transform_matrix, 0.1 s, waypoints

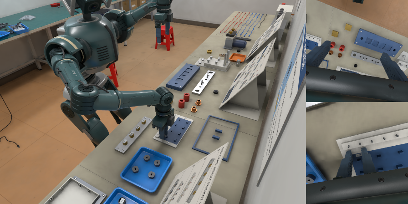R 488 -200 19, 0 -1 -100, 14 99 -1, 21. L 344 172 322, 0 0 -100, 0 100 0, 110. Base. Camera 740 -846 725, -33 73 -60, 92 40 -3
right matrix: -0.990 0.138 0.000 0.488 0.138 0.990 -0.011 -0.200 -0.002 -0.011 -1.000 0.019; gripper: 0.021
left matrix: -1.000 -0.002 0.000 0.344 -0.002 1.000 -0.001 0.172 0.000 -0.001 -1.000 0.322; gripper: 0.110
base: 0.000 0.000 0.000

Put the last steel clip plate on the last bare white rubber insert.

right matrix: -0.991 0.137 -0.001 0.486 0.137 0.990 -0.014 -0.211 -0.001 -0.014 -1.000 0.018
left matrix: -1.000 -0.002 0.000 0.344 -0.002 1.000 -0.001 0.171 0.000 -0.001 -1.000 0.321
base: 0.000 -0.001 0.000
